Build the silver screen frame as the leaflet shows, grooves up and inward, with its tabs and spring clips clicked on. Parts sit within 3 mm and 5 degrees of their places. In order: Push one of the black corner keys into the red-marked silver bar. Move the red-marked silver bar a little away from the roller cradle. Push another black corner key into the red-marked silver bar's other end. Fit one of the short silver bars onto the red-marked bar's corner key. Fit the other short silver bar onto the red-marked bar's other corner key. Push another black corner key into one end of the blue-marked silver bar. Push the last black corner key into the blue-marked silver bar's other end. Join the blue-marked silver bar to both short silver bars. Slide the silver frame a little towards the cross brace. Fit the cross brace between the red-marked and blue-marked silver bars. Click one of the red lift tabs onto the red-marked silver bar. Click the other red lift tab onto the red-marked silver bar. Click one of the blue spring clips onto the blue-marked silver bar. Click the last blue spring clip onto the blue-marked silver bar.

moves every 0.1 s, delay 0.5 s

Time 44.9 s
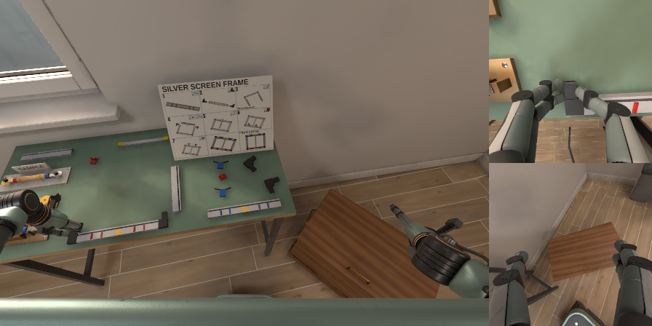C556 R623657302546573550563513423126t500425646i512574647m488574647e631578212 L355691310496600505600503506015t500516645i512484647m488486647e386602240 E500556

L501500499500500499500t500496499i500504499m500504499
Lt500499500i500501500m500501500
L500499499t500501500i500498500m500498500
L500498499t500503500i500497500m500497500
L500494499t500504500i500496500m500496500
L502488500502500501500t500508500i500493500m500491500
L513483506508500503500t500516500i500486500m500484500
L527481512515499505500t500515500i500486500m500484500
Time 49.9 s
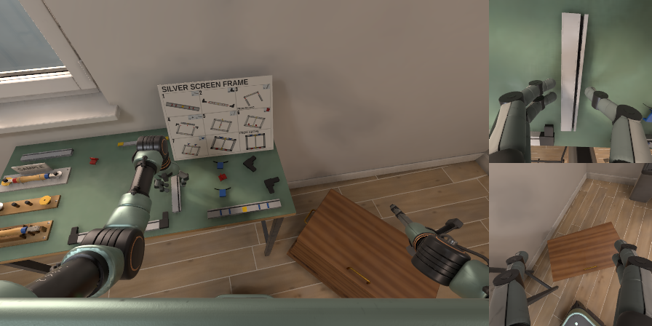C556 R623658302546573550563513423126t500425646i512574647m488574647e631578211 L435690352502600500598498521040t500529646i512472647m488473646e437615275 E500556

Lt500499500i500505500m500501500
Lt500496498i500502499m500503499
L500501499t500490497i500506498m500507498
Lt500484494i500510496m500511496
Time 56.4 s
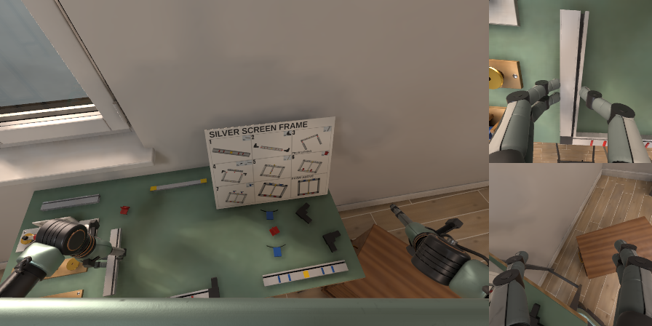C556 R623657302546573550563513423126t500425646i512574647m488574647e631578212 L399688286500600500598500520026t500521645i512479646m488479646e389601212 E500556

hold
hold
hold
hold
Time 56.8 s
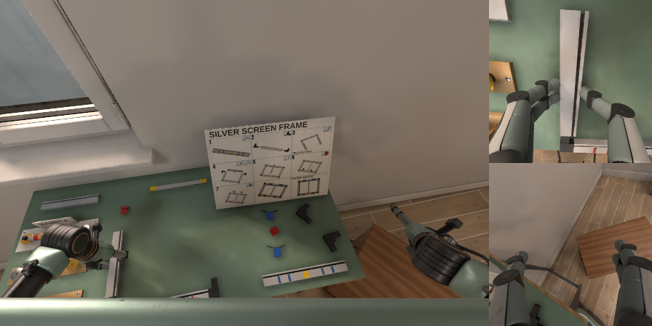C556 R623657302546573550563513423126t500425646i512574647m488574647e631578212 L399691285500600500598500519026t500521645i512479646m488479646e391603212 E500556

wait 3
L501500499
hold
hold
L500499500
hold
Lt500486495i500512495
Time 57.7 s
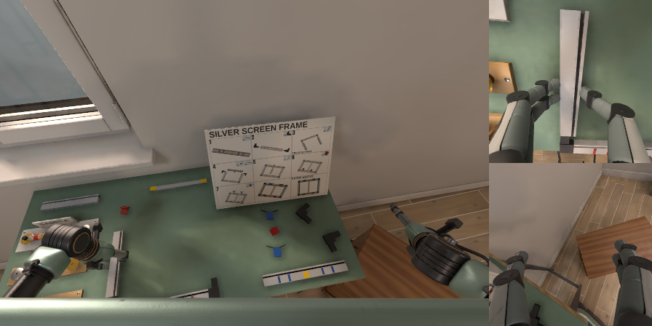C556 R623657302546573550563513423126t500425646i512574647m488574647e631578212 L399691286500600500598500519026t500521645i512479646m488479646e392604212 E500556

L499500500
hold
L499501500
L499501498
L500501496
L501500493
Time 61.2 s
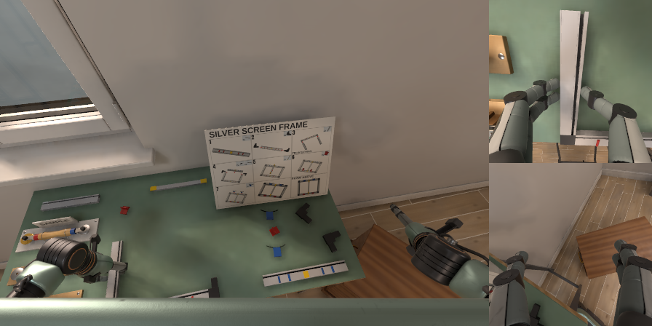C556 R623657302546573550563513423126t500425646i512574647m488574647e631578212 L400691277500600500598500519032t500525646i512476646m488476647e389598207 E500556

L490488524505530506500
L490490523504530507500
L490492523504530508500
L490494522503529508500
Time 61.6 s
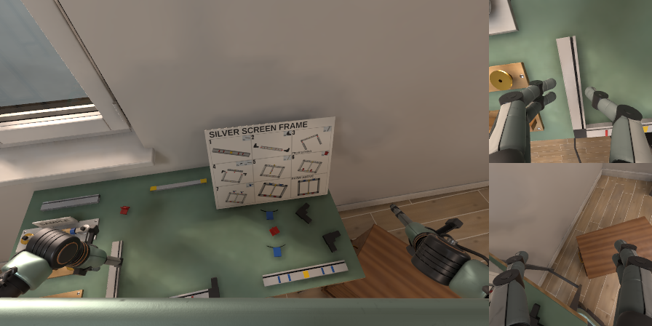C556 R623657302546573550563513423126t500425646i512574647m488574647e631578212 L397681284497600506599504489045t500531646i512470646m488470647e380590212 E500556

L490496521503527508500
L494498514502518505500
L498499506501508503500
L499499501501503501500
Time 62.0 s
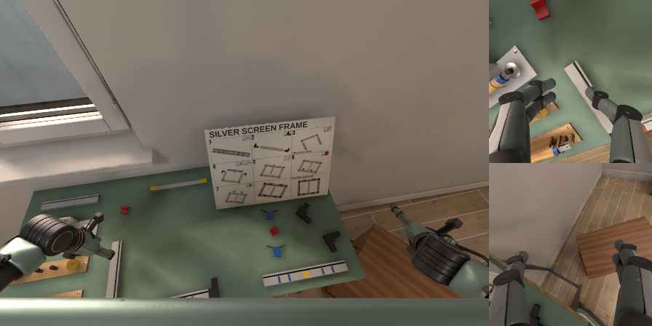C556 R623657302546573550563513423126t500425646i512574647m488574647e631578212 L393677295492599515584515447045t500532646i512470646m488470647e379590215 E500556

hold
L500499499
hold
Lt500490500i500490500m500491500
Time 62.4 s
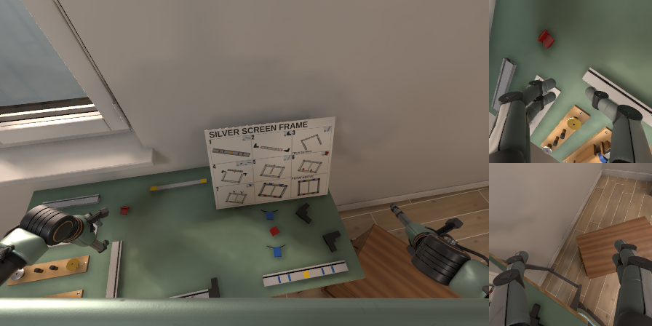C556 R623657302546573550563513423126t500425646i512574647m488574647e631578211 L389675302489597521561523425045t500532646i512470646m488470647e379592217 E500556

Li500489501m500489501
Lt500488499i500489501m500489501
Lt500488497i500489500m500489500
Lt500488497i500489500m500489500
Lt500489497i500489499m500489499
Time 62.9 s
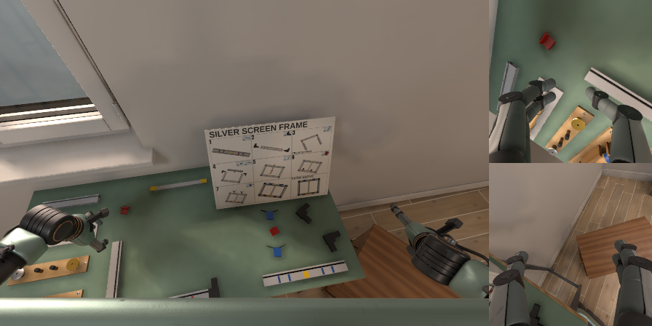C556 R623657302546573550563513423126t500425646i512574647m488574647e631578212 L389675303489597522559524423045t500531646i512470646m488470647e379592217 E500556

Lt500490498i500489499m500489499
Lt500490497i500491499m500490499
Lt500490498
Lt500491497i500495500m500495500
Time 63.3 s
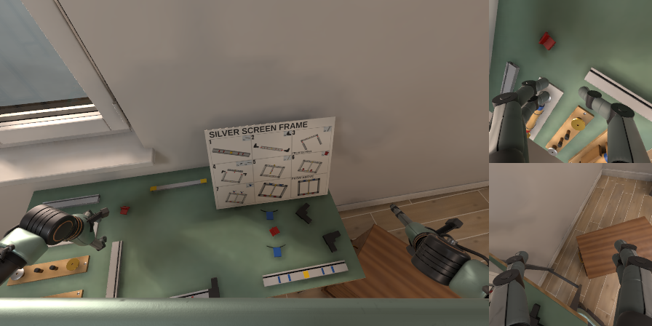C556 R623657302546573550563513423126t500425646i512574647m488574647e631578212 L389675303489597522559524423043t500517644i512457647m488457647e379592217 E500556

Li500496500m500496500
hold
Li500498500
L499499501
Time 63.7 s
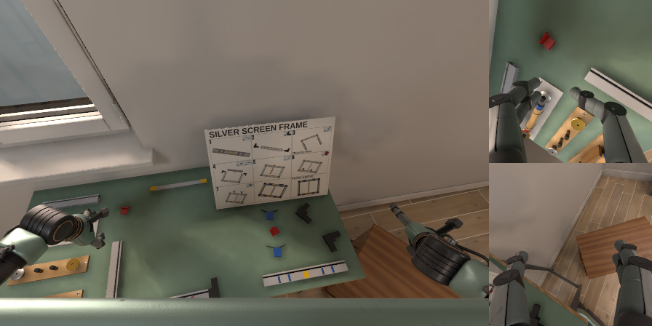C556 R623657302546573550563513423126t500425646i512574647m488574647e631578212 L389675303489597522559524423043t500505641i512445646m488444647e379592217 E500556

L493499507499503500500
L485498514498507500500
L476499524496512501500
L469501532495515501500
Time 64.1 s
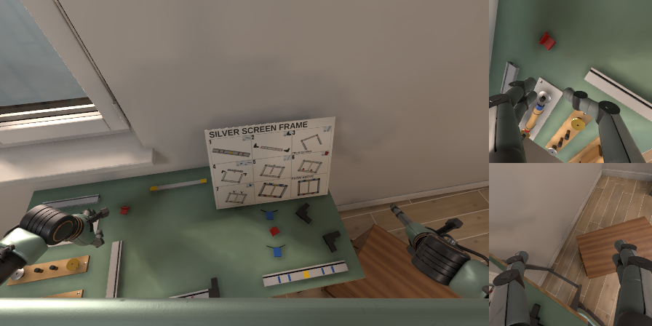C556 R623657302546573550563513423126t500425646i512574647m488574647e631578212 L389675303489597522559524423041t500498639i512440646m488440647e379592217 E500556

L467505534495516500500
L466508534496516500500
L468512531497516500500
L471513529497515500500
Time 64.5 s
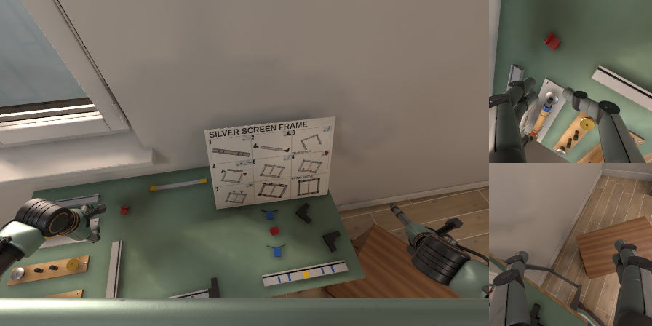C556 R623657302546573550563513423126t500425646i512574647m488574647e631578212 L383675309490598520551522417041t500497639i512440646m488439647e380594223 E500556

L478512522497512500500
L485510514499508501500
L492507506500504501500
L497504501
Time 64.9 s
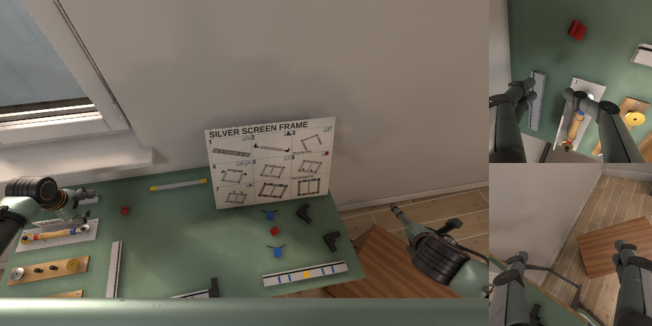C556 R623657302546573550563513423126t500425646i512574647m488574647e631578211 L369679323496599515530516406041t500497639i512440646m488439647e386602238 E500556

L499502499
hold
hold
hold
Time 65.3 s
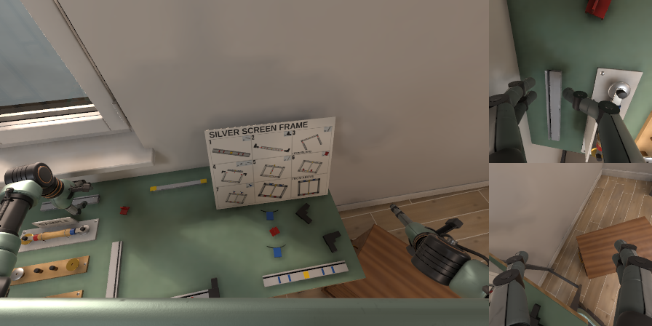C556 R623657302546573550563513423126t500425646i512574647m488574647e631578211 L362683330498599513518513403041t500497639i512440646m488439647e390605251 E500556

hold
hold
hold
hold
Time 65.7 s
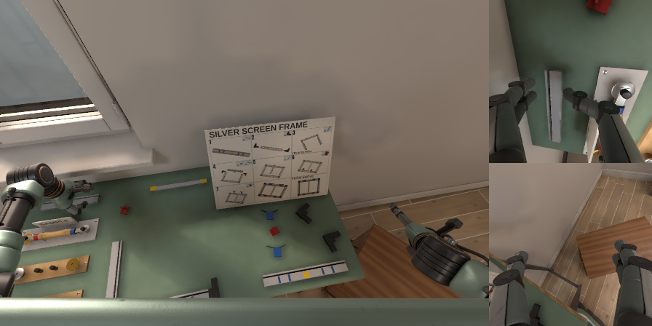C556 R623657302546573550563513423126t500425646i512574647m488574647e631578211 L362684331497599513518513403041t500497639i512440646m488439647e391605252 E500556

hold
L499502501
L499505503501501500500
L500508503502501500500
L499509503
L499510502502500501500
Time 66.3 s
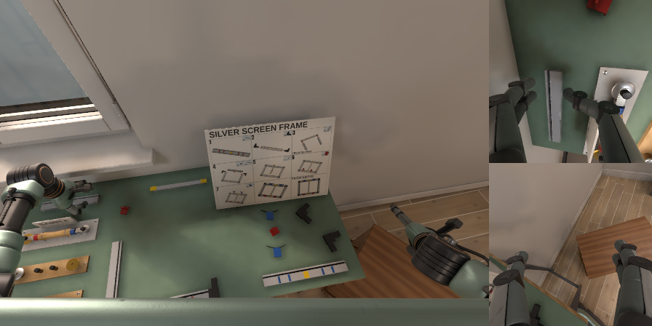C556 R623657302546573550563513423126t500425646i512574647m488574647e631578211 L362684331497599513518513403041t500497639i512440646m488439647e391605252 E500556

L500511501
L500511499
L500509499
L500506500
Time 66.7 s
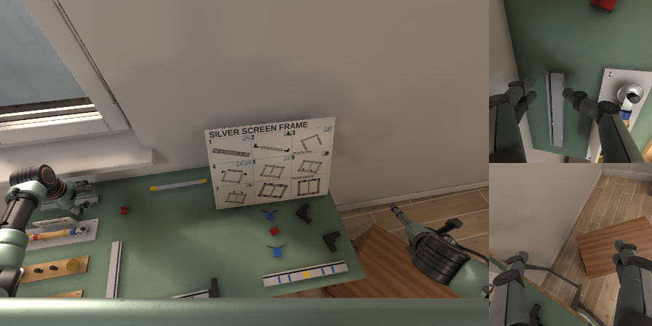C556 R623657302546573550563513423126t500425646i512574647m488574647e631578211 L362687332498599514517515403041t500497639i512440646m488439647e392605253 E500556

L500504499
L500502499
Lt500501501
L500500499t500503503
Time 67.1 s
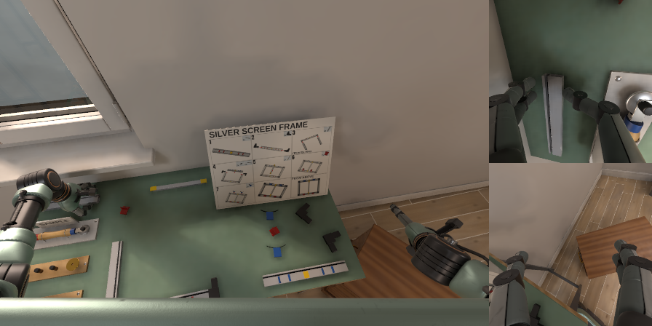C556 R623657302546573550563513423126t500425646i512574647m488574647e631578211 L361692333497599516517516403041t500497639i512440646m488439647e394606256 E500556

hold
Lt500504503
Lt500505504
Lt500507504i500507501m500507501
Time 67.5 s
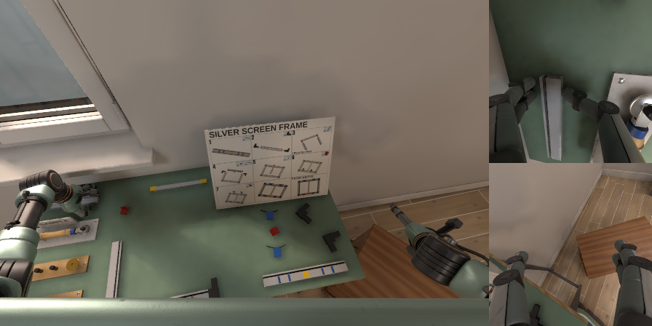C556 R623657302546573550563513423126t500425646i512574647m488574647e631578211 L361694333497599516517516403040t500496638i512440646m488439647e395607257 E500556

Lt500508504i500511501m500511501
Lt500508504i500511501m500511501
Lt500509504i500511501m500511501
Li500511500m500511500
Li500511500m500511500
Lt500506504i500511500m500511500
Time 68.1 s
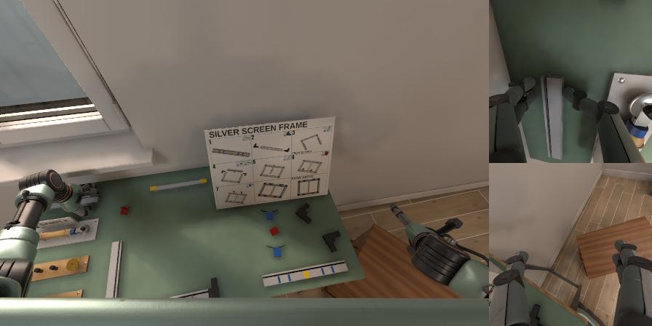C556 R623657302546573550563513423126t500425646i512574647m488574647e631578211 L361693333497599516517517403038t500497640i512442647m488442647e395607257 E500556

Lt500504503i500511499m500511499
Lt500501502i500511499m500511499
Lt500500501
hold
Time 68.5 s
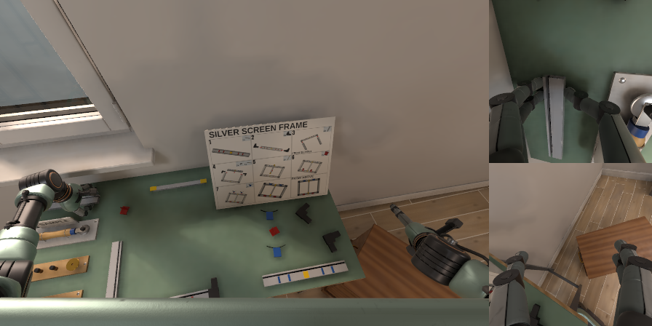C556 R623658302546573550563513423126t500425646i512574647m488574647e631578211 L361693333497599516517517403028t500499640i512455648m488455648e395607257 E500556

hold
L501501496
L502497496
L505491497
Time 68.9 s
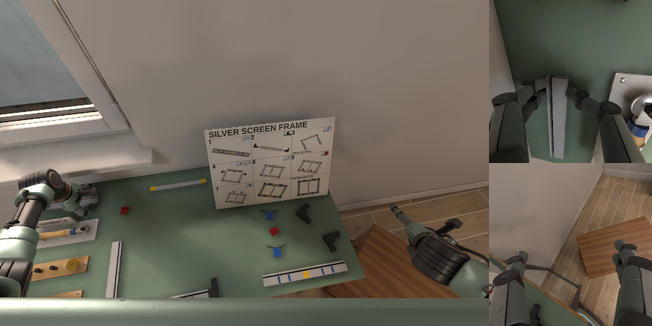C556 R623658302546573550563513423126t500425646i512574647m488574647e631578211 L361693334496599517517517403026t500501641i512458648m488458648e395607257 E500556

L509485498
L516480499i500506500m500505500
L524480498t500496499i500505500
L532484499
L537489500t500496499m500506499
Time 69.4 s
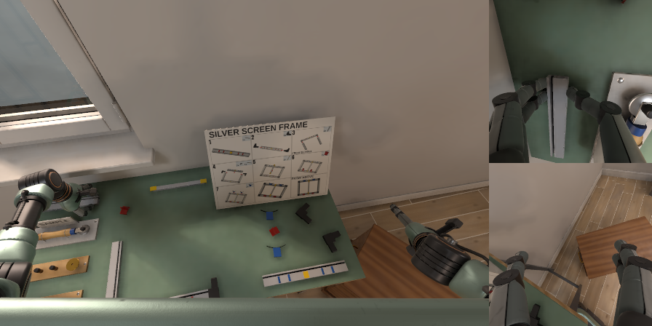C556 R623657302546573550563513423126t500425646i512574647m488574647e631578211 L361692333497599516517516403027t500503642i512460647m488459648e395607256 E500556

L542493501t500496499
L543496502
L542497502
L540498502
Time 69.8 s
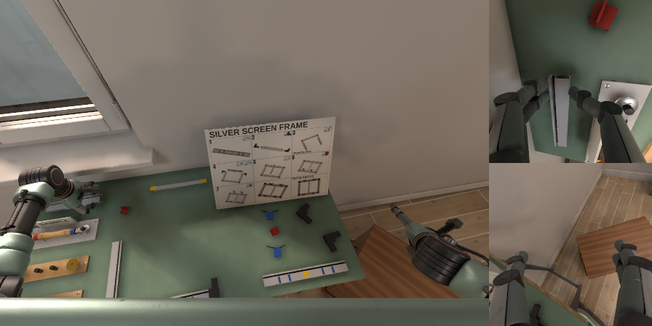C556 R623657302546573550563513423126t500425646i512574647m488574647e631578211 L370684332496599516517516403028t500506644i512461647m488461648e394608248 E500556

L532498501
L524498501
L515498501
L509499500
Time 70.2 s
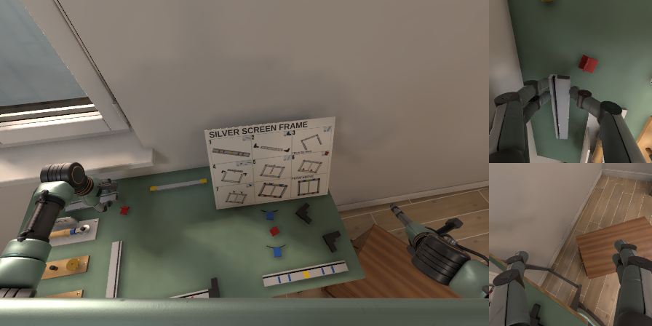C556 R623657302546573550563513423126t500425646i512574647m488574647e631578211 L385682333497599516517516403027t500506645i512462647m488462647e399612246 E500556

L506499500
hold
L500499499
hold
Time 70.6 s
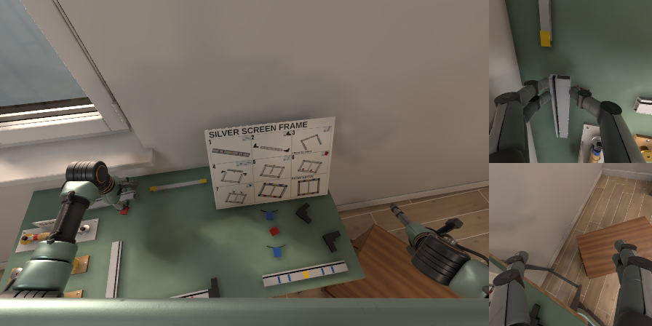C556 R623657302546573550563513423126t500425646i512574647m488574647e631578211 L400681334497599516517516403027t500507645i512462647m488463647e408617246 E500556

hold
hold
hold
L507500500
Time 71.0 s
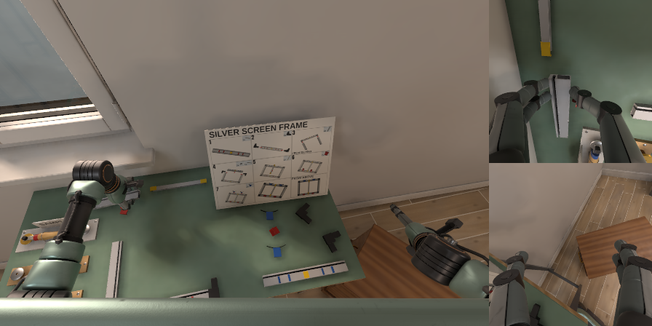C556 R623657302546573550563513423126t500425646i512574647m488574647e631578211 L403681335497599516517516403027t500507645i512462647m488463647e409618246 E500556

L515500502500501500500
L525500503500502500500
L531501504500502500500
L533501504500502500500
L533501504500503500500
L533501503500504500500
L533502501499504499500
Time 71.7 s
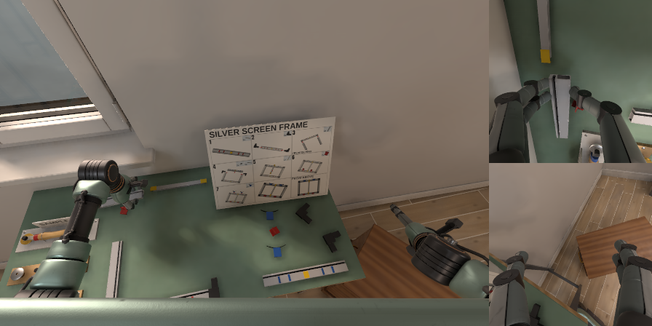C556 R623657302546573550563513423126t500425646i512574647m488574647e631578211 L407682335497599516516516403027t500507645i512462648m488463647e412619247 E500556

L534503499498504499500
L532504498497504500500
L530506496497505500500
L528507494497505500500
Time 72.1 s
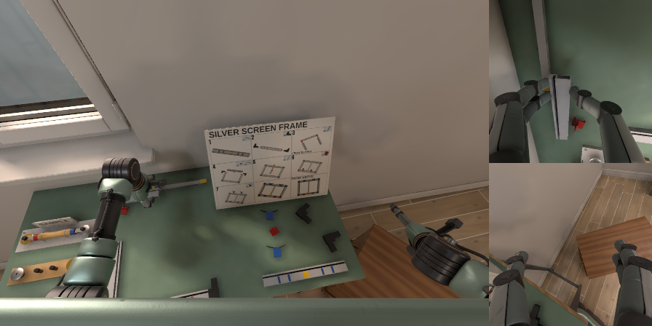C556 R623657302546573550563513423126t500425646i512574647m488574647e631578211 L421682337498599515512516402027t500507645i512462648m488463647e423622249 E500556

L524508491496505500500
L521509490495505500500
L515510491495504500500
L510509493497503500500
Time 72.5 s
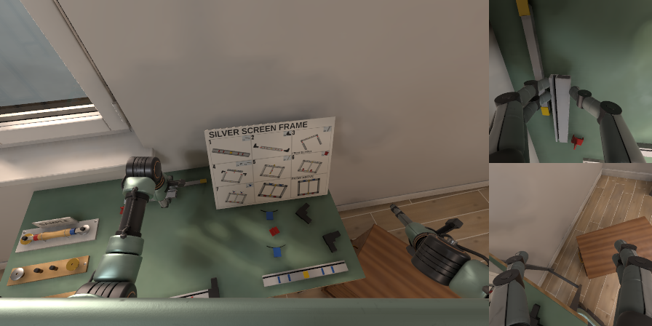C556 R623658302546573550563513423126t500425646i512574647m488574647e631578211 L437685337499599512505512401027t500507645i512462648m488463647e439624251 E500556

L505506496
L502504498499500499500
L500502498
L499502498
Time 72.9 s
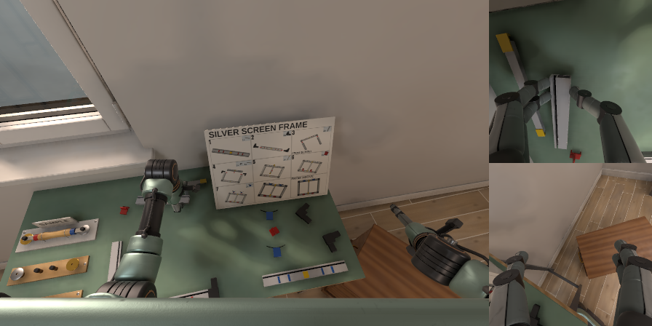C556 R623658302546573550563513423126t500425646i512574647m488574647e631578211 L446688334499600506499506400027t500507645i512462648m488463647e445624251 E500556

hold
hold
hold
L499501499
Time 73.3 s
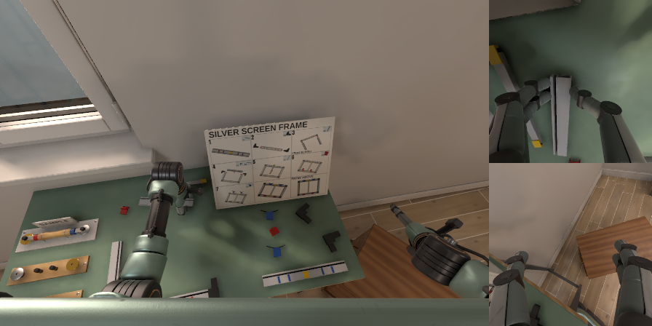C556 R623658302546573550563513423126t500425646i512574647m488574647e631578211 L448691333500600503497503400027t500507645i512462647m488463647e448624252 E500556

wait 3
L499500499t500498499i500502500m500502500
Lt500499500i500501500m500501500
L499499499t500502500i500498500m500498500
L499498499t500503500i500497500m500497500
L499494499t500504500i500496500m500496500
L498489499t500512500i500492500m500492500
L489482502499500500500t500527500i500486499m500486499
L477478505498500500500t500528500i500490499m500490499
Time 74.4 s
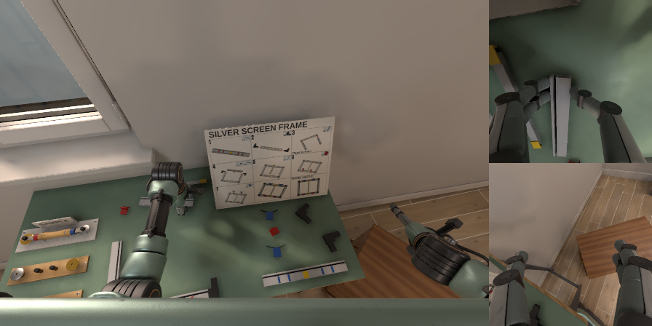C556 R623658302546573550563513423126t500425646i512574647m488574647e631578211 L448691333500600503497503400029t500508646i512462648m488462647e447624252 E500556

L465482509498500500500i500496499m500496499
L460490510497501499500i500502500m500502500
L467497508i500505500m500505500
L477501505498500500500i500507500m500507500
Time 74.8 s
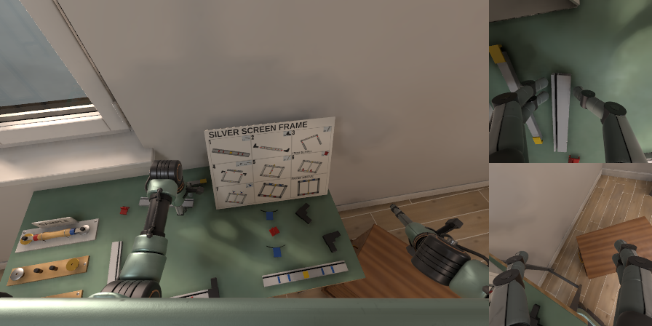C556 R623658302546573550563513423126t500425646i512574647m488574647e631578211 L448688333500600503497503400042t500515646i512456648m488456647e447624251 E500556

L489504501i500508500m500507500
L497503500i500508500m500507500
L500503499m500506500
L500501499
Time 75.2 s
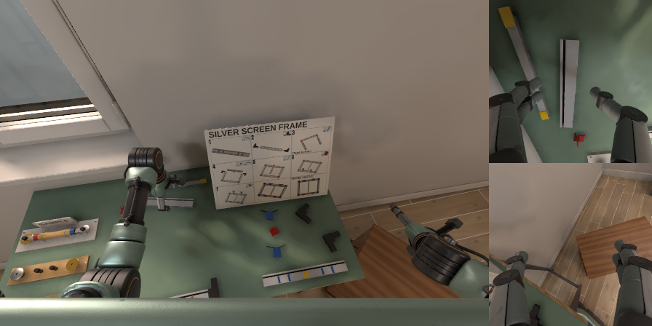C556 R623657302546573550563513423126t500425646i512574647m488574647e631578211 L433682337500600499496499400072t500540646i512451647m488451647e434622258 E500556

hold
hold
hold
L499504499t500496500i500504500m500504500
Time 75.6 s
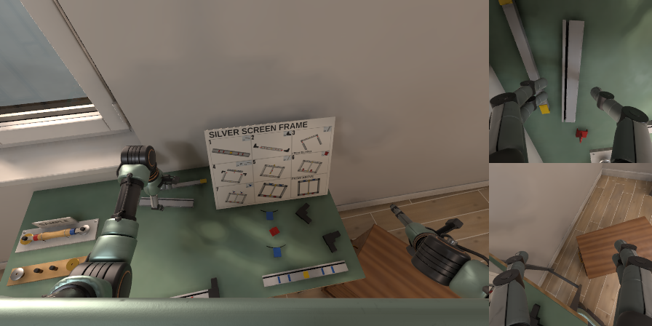C556 R623658302546573550563513423126t500425646i512574647m488574647e631578211 L430684337500600498496498400064t500540646i512459647m488459646e432621259 E500556

L499509499t500495500i500505500m500505500
L499512500501500500500t500495500i500505500m500505500
L499513499t500495500i500505500m500505500
L499512499t500495500i500505500m500505500
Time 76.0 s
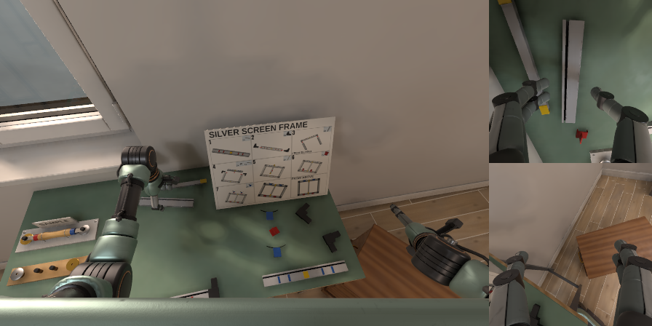C556 R623657302546573550563513423126t500425646i512574647m488574647e631578211 L430684337500600498496498400062t500540646i512461647m488461646e432621259 E500556

L500510499t500495500i500505500m500505500
L500505499t500495500i500505500m500505500
L499501499t500495500i500506500m500505500
Lt500495500m500505500
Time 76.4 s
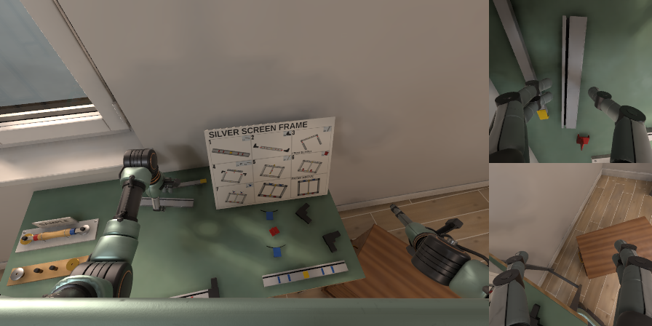C556 R623657302546573550563513423126t500425646i512574647m488574647e631578211 L429688338500600499496499400054t500535646i512465647m488465647e433621259 E500556

Lt500495500i500505500m500505500
Lt500495500i500506500m500505500
Lt500495500m500505500
Lt500495500i500505500m500505500
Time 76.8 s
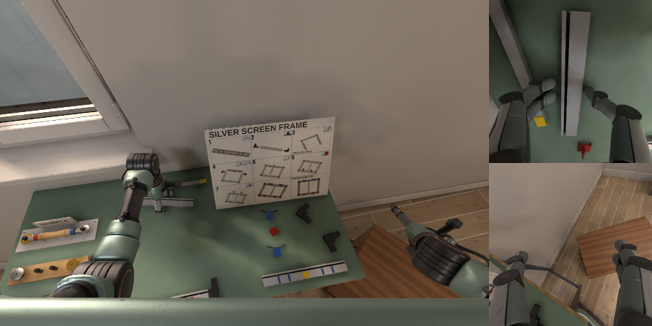C556 R623658302546573550563513423126t500425646i512574647m488574647e631578211 L430691338500600499496499400043t500530646i512470647m488471647e433621260 E500556

Lt500499500i500505500m500502500
Lt500499500i500501500m500501500
Lt500493498i500505499m500505499
Lt500487495i500508497m500509497
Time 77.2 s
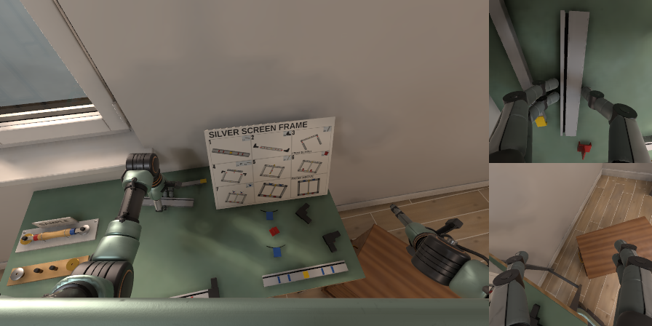C556 R623658302546573550563513423126t500425646i512574647m488574647e631578211 L430692338500600499496499400032t500524646i512475647m488476647e433621260 E500556

Lt500483493i500512496m500512496
Lm500512496
L499495499i500512496m500513496
L499488498500499500500t500485495
L499480494500492500500
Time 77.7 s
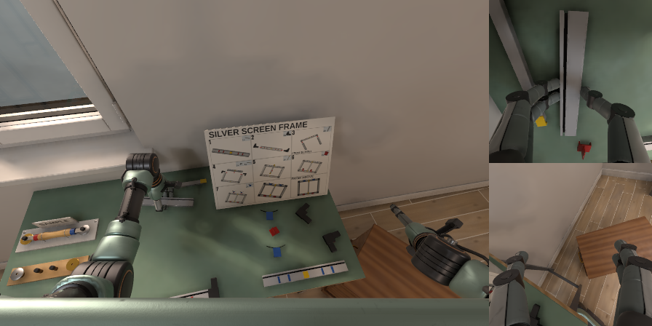C556 R623658302546573550563513423126t500425646i512574647m488574647e631578211 L429691338500600499496499400028t500522646i512477647m488477647e433621260 E500556

L500476488500484500500
L500477485501480500500
L500481483501478500500
L499484483500477500500
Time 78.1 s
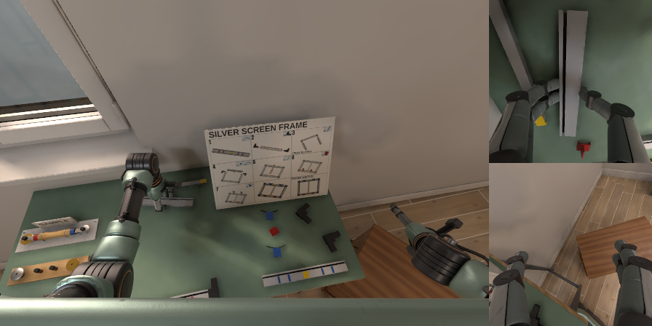C556 R623657302546573550563513423126t500425646i512574647m488574647e631578211 L429689337500600499497499400026t500520645i512478646m488478646e433622259 E500556

L499487485500479500500
L499492490500487500500
L499497495500494499500
hold
